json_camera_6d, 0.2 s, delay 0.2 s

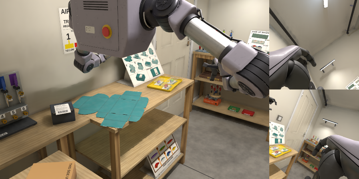R 378 -78 1098, -5 52 85, 34 -79 51, 33, tips 15 13 121, 24 79 119, 5 44 74, -11 40 65, -27 38 58. L 53 -422 1564, 75 5 66, -29 92 26, 33, tips 15 -13 120, 24 -78 119, 5 -44 74, -11 -40 65, -27 -38 58. Base. Camera 638, 0 -93 -38
{"right": {"position": [0.378, -0.078, 1.098], "rotation": [-0.939, -0.316, 0.136, 0.340, -0.792, 0.508], "gripper": 0.033, "thumb": [0.015, 0.013, 0.121], "index": [0.024, 0.079, 0.119], "middle": [0.005, 0.044, 0.074], "ring": [-0.011, 0.040, 0.065], "little": [-0.027, 0.038, 0.058]}, "left": {"position": [0.053, -0.422, 1.564], "rotation": [0.601, 0.386, -0.700, -0.289, 0.921, 0.259], "gripper": 0.033, "thumb": [0.015, -0.013, 0.120], "index": [0.024, -0.078, 0.119], "middle": [0.005, -0.044, 0.074], "ring": [-0.011, -0.040, 0.065], "little": [-0.027, -0.038, 0.058]}, "base": [0.000, 0.000, 0.000]}

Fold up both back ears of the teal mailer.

{"right": {"position": [0.366, -0.044, 1.139], "rotation": [-0.993, -0.107, 0.048, 0.116, -0.850, 0.514], "gripper": 0.034, "thumb": [0.015, 0.009, 0.117], "index": [0.025, 0.084, 0.119], "middle": [0.005, 0.044, 0.075], "ring": [-0.011, 0.040, 0.067], "little": [-0.027, 0.038, 0.060]}, "left": {"position": [0.069, -0.293, 1.519], "rotation": [0.243, 0.458, -0.855, -0.549, 0.792, 0.268], "gripper": 0.033, "thumb": [0.016, -0.009, 0.117], "index": [0.025, -0.084, 0.119], "middle": [0.005, -0.044, 0.075], "ring": [-0.011, -0.040, 0.067], "little": [-0.027, -0.038, 0.060]}, "base": [0.000, 0.000, 0.000]}
